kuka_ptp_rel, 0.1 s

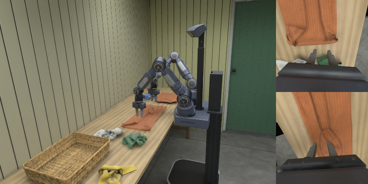R joints 1 38 20 107 -43 50 -33, 438 -121 950, 1 0 -100, 99 -17 1, 36. L joints 4 29 -4 109 -27 42 -86, 434 265 940, 1 0 -100, -99 15 -1, 36. Torso joints 570. Base. Camera -236 1719 1612, 40 -87 -28, -91 -41 -5

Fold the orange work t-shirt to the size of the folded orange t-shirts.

R: PTP_REL {A1 2.45, A2 -0.12, A3 0.18, A4 -1.46, A5 0.30, A6 0.59, A7 -4.58}
L: PTP_REL {A1 -0.54, A2 -0.09, A3 -0.25, A4 0.46, A5 0.10, A6 -0.26, A7 1.54}
